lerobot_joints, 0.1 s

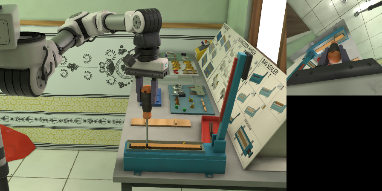R joints -64 100 70 131 70 98 56, 574 -24 1058, 1 -1 -100, -80 60 -1, 32. Torso joints 663. Base. Camera 311 -921 1423, 25 90 -36, 96 -27 1
{"j1.pos": -63.7, "j2.pos": 99.7, "j3.pos": 69.7, "j4.pos": 131.5, "j5.pos": 69.5, "j6.pos": 97.7, "j7.pos": 56.0, "grip.pos": 29, "t1.pos": 663.2, "forward.pos": 0.0, "left.pos": 0.0, "turn_left.pos": 0.0}

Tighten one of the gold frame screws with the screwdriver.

{"j1.pos": -63.4, "j2.pos": 99.2, "j3.pos": 70.4, "j4.pos": 131.5, "j5.pos": 69.5, "j6.pos": 98.4, "j7.pos": 87.9, "grip.pos": 20, "t1.pos": 662.6, "forward.pos": 0.0, "left.pos": 0.0, "turn_left.pos": 0.0}
